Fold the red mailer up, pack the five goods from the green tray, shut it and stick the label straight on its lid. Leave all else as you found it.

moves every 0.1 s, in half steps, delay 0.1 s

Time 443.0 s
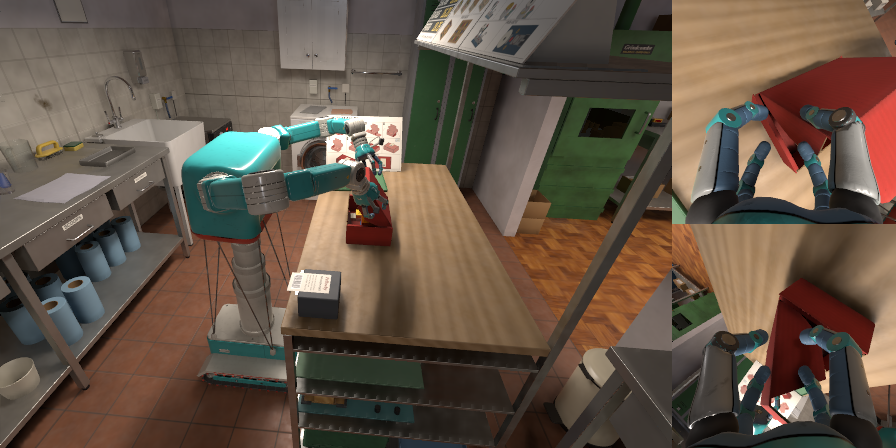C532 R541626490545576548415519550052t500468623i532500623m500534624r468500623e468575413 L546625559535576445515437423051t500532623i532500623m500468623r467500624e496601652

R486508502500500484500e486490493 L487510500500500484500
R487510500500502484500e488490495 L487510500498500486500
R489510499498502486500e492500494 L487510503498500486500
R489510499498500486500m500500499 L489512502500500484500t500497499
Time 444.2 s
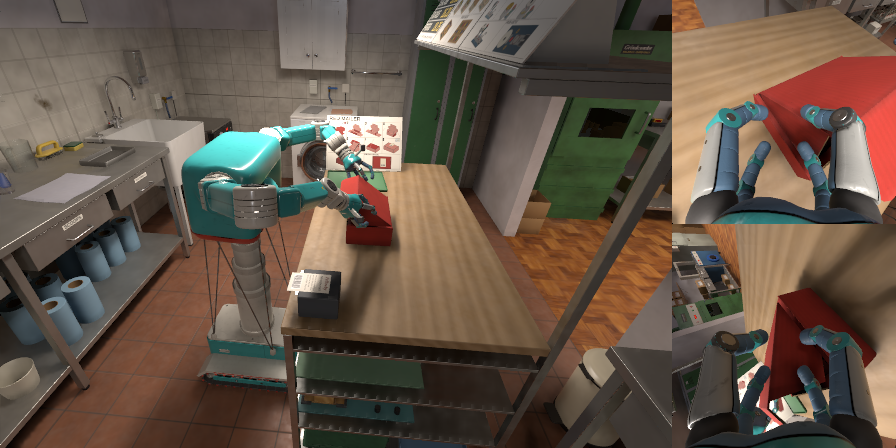C532 R535634490568557545427548548050t500468623i532500623m500532623r468500623e463583406 L539633560559557443491434425051t500533623i532500623m500468623r468500623e489610660

R492508499498500486500 L491510502498500489500
R493504501 L494506502499500493500
R497500500500500497500 Lt500495499r500500501
L498498501
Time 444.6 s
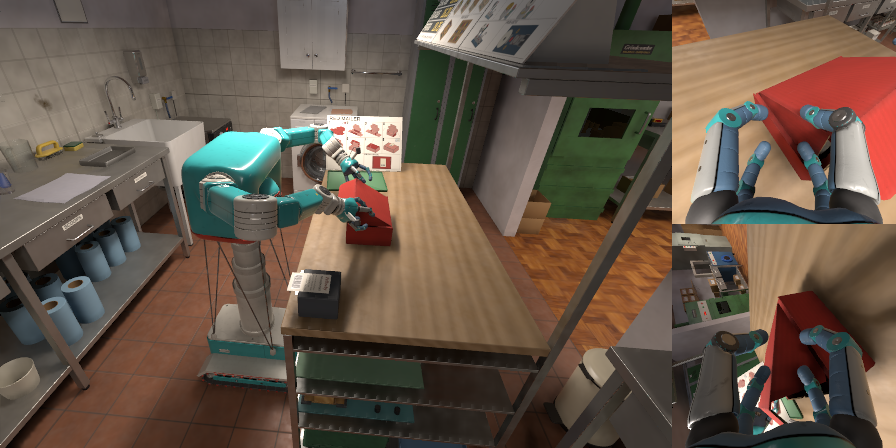C532 R533636490572553545431554548050t500468623i532500623m500532623r468500623e463586404 L538635560563552442487434426050t500532623i532500623m500468623r468500623e488613661

hold
R497494497500502500500t500496500i504500500m500503500r497500500 L498496501502502499500t500497499i497500500m500504500r504500500
R488468476498508501500t500490500i509500500m500509500r491500500 L501480520513506500500t500499500i495500500m500505500r506500500
R475438453497516503500t500491500i509500500 L506462540525512502500m500505500r506500500
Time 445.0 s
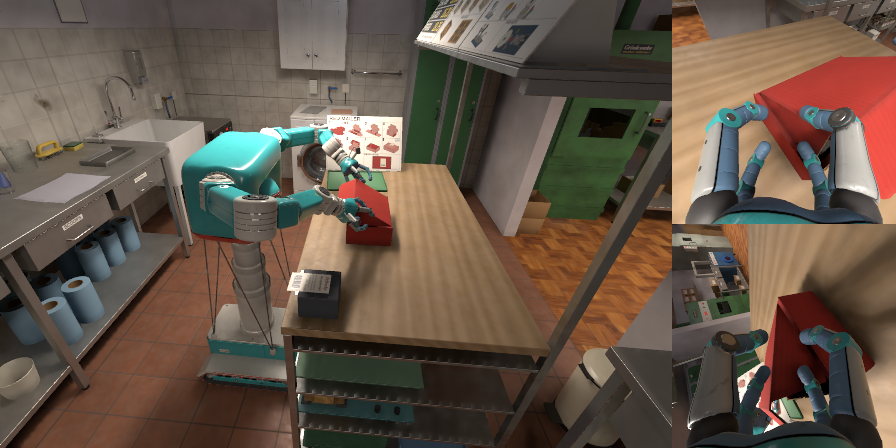C532 R533636489573552544431554548051t500468623i532500623m500533623r468500623e463587404 L538635560562552442486434426049t500531623i531500623m500469623r468500624e488612661

R457424453497522505500 L516454547531516502500i495500500m500505500r506500500
R444422472497522505500e447446493 L532458541531518502500t500501500i495500500m500505500r506500500
R445428510495522504500e485444516 L550468531531516502500i495500500m500505500
R454436545494522505500 L561478519531516502500t500491497i490500496m500510496r511500495
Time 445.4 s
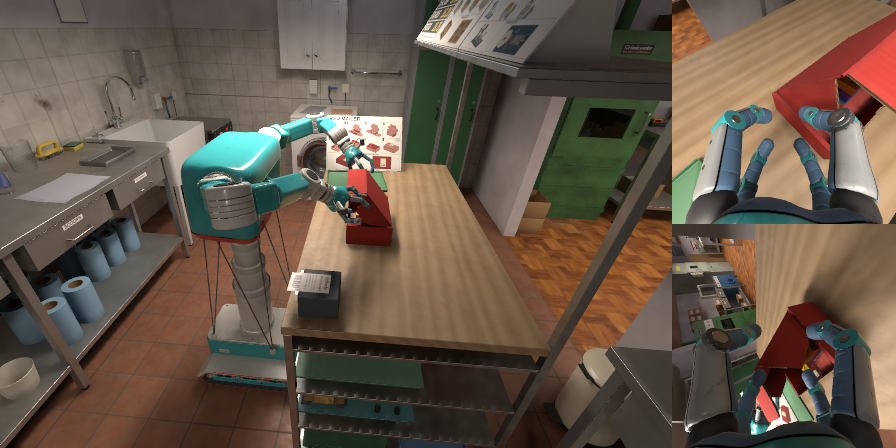C532 R525621480577555532438554557068t500459623i541500623m500540623r460500623e451576401 L543628569555565448478451416043t500531623i526500623m500475623r475500624e485599664

R473452576495522507500 L566488503531518502500t500497500i498500500m500502500r501500500
R490466596497522505500 L566494491531518502500t500496500r499500500
R499478603497522505500 L564496479531516502500t500498501i502500502
R501488605497522505500e578454636 L562498473533516501500t500496501
